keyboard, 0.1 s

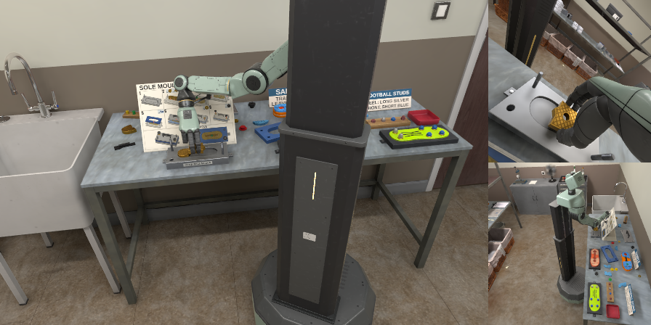R -236 760 1245, -1 100 -1, 13 -1 -99, 52, tips 21 20 149, 31 92 150, 8 90 150, -14 51 67. Base. Camera 825, -2 57 82, 100 4 0

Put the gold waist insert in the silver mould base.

> d1 f3 x15
